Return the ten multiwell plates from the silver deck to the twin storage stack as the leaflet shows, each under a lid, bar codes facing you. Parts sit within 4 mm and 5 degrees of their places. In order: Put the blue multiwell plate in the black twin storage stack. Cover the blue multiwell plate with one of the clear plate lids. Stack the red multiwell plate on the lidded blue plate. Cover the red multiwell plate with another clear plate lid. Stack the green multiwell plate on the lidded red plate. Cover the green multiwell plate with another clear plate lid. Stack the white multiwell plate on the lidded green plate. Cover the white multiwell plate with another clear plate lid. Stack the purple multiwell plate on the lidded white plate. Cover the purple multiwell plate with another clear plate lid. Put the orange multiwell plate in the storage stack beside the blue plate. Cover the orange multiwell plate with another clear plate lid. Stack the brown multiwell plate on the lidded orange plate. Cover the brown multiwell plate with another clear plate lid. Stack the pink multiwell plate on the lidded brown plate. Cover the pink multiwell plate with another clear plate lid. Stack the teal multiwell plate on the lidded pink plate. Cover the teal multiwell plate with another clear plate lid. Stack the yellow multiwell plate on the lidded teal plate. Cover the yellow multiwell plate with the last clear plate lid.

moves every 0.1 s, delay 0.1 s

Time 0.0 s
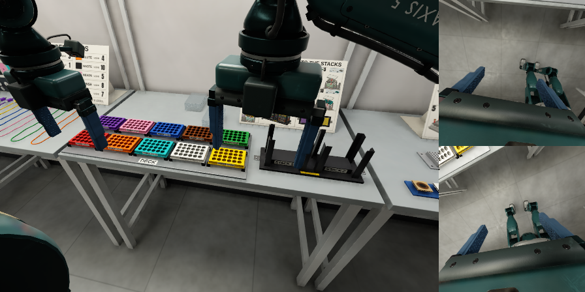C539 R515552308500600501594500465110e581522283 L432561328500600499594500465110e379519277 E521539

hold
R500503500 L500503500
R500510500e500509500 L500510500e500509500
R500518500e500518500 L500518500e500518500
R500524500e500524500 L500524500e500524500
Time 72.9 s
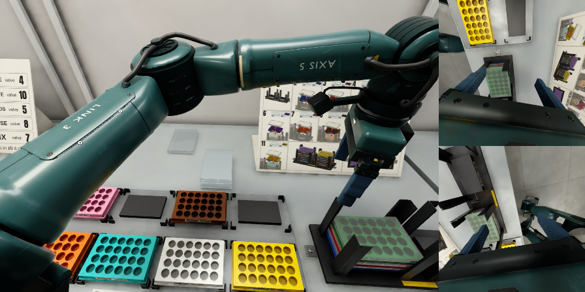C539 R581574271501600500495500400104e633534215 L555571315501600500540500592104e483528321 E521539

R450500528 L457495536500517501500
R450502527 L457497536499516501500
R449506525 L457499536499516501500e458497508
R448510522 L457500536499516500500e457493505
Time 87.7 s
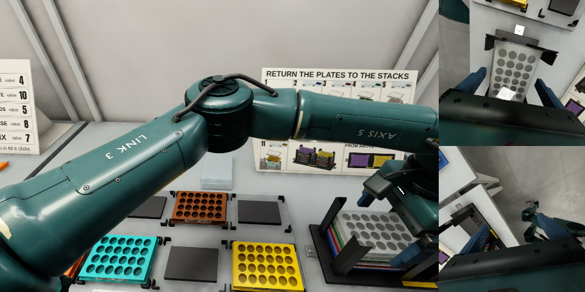C539 R615574246500600500470500405104e624545176 L575590298500600500506500600104e500536311 E521539

L471462505
L457470508
L448483509500500500500
L443493510
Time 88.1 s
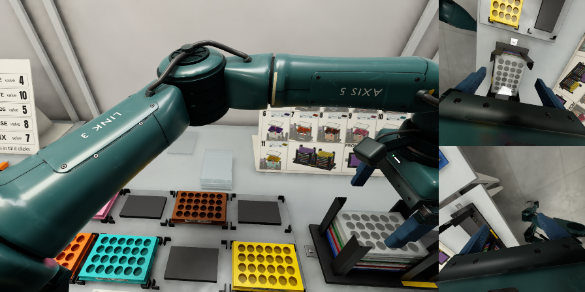C539 R615574246500600500470500405104e624545177 L564576300500600500506500600104e490528317 E521539

L442498509
L442500509
L442501509
L442501509
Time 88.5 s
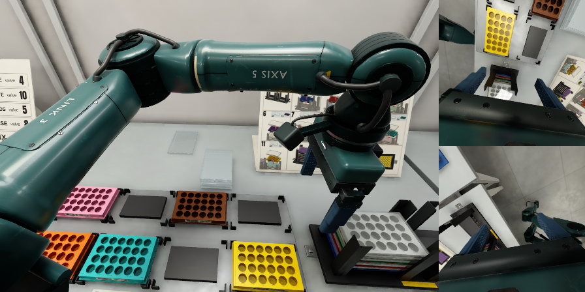C539 R615574246500600500470500405104e624545176 L540574304501600501506499600104e468528327 E521539

L442501509
L442501509
L442502509
L443503509
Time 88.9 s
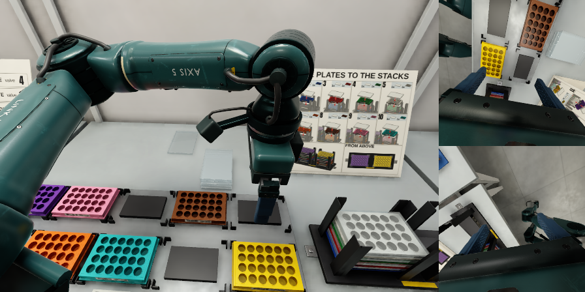C539 R615574246500600500470500405104e624545176 L516574308501600501506499600104e444530329 E521539

L443504509499500501500
L442506509
L443507509499500501500e439510474
L443508509e440508467
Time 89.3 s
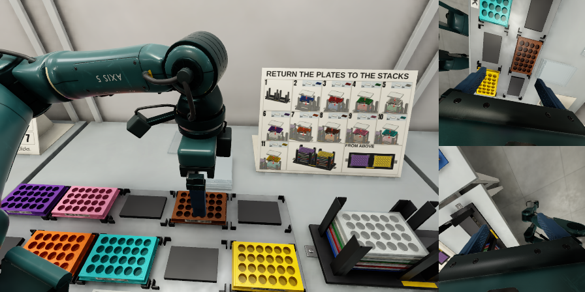C539 R615574246500600500470500405104e624545176 L492575313501600500506500600104e418534324 E521539

L444508508
L444509508
L444510509499500501500
L444510509
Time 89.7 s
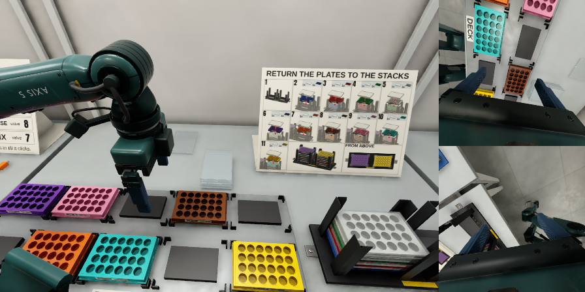C539 R615574246500600500470500405104e624545177 L468579317501600501506499600104e394538308 E521539

L445510508
L445511508
L445512509499500500500
L445511509
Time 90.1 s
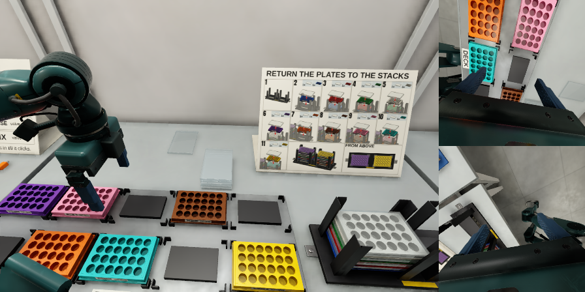C539 R615574246500600500470500405104e624545177 L444583321500600501506499600104e378542286 E521539

L446511509
L446511509e491503464
L446511510500500500500e493503469
L445511510e495502474
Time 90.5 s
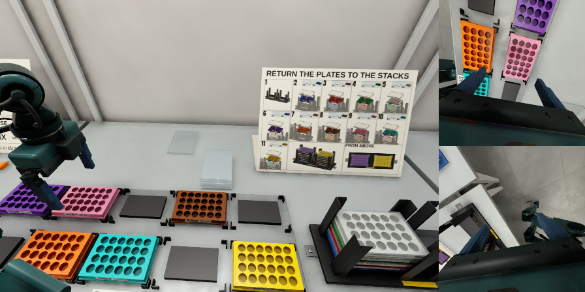C539 R615574246500600500470500405104e624545177 L420588325500600500506500600104e372542267 E521539

L445512509e497500479
L448512509e498500485
L452510508500500500500e499500491
L463507506e500500496
